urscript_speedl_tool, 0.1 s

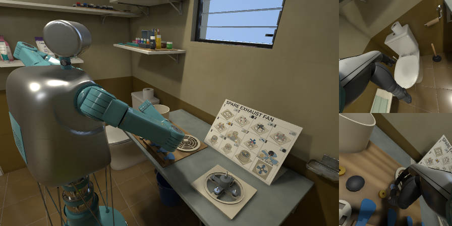R -19 568 913, 0 100 1, 91 0 42, 7, tips 18 31 107, 18 61 108, 6 45 63. L -540 470 1222, 0 100 0, -28 0 -96, 96, tips 15 12 123, 21 -106 124, 4 -106 125. Base. Camera 627, 2 42 91, 100 -4 0

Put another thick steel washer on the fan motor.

speedl(in_tool([-0.250, 0.125, 0.001, 0.00, -0.01, 0.81]), a=5) # right
rq_move(255) # right
set_thumb([0.000, 0.000, 0.000]) # right
set_index([0.000, 0.000, 0.000]) # right
set_middle([0.000, 0.000, 0.000]) # right
speedl(in_tool([0.000, 0.000, 0.000, 0.00, 0.00, 0.00]), a=5) # left
rq_move(0) # left
set_thumb([0.000, 0.000, 0.000]) # left
set_index([0.000, 0.000, 0.000]) # left
set_middle([0.000, 0.000, 0.000]) # left
set_base([0.000, 0.000, 0.00])
